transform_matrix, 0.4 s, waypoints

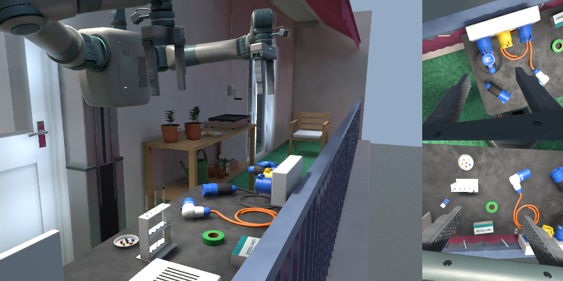R 484 -297 460, 1 11 -99, 11 99 11, 105. L 648 101 443, 10 -5 -99, -13 -99 4, 80. Camera 996 -1081 483, -43 88 -18, 90 44 0
right matrix: -0.993 0.115 0.012 0.484 0.115 0.988 0.107 -0.297 0.001 0.108 -0.994 0.460; gripper: 0.105
left matrix: 0.986 -0.133 0.096 0.648 -0.128 -0.990 -0.053 0.101 0.103 0.040 -0.994 0.443; gripper: 0.080

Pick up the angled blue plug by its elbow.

right matrix: -0.948 0.310 0.069 0.456 0.315 0.898 0.305 -0.232 0.033 0.311 -0.950 0.310
left matrix: 0.908 -0.361 0.214 0.550 -0.324 -0.927 -0.187 0.052 0.265 0.100 -0.959 0.323
